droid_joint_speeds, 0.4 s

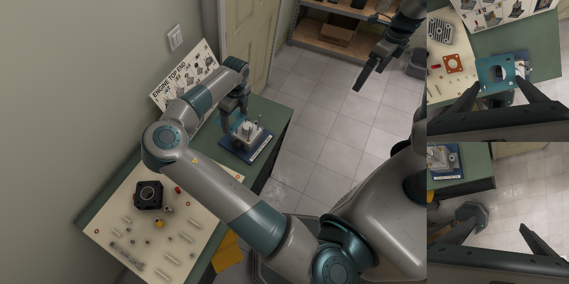R joints 159 -16 130 133 35 50 109, 354 -401 327, 0 0 -100, 0 -100 0, 128. L joints 109 20 -104 98 -72 81 88, 583 42 222, -1 0 -100, 23 -97 0, 103. Torso joints 742. Base. Camera 168 412 988, 44 -27 -86, -62 -78 -6

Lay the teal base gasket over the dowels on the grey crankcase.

[0.00, 0.00, 0.00, 0.00, 0.00, 0.00, 0.00, 0.00, -0.03, -0.30, 0.04, -0.07, -0.02, -0.05, 0.22, 0.21, 0.000, 0.000, 0.000, 0.000]
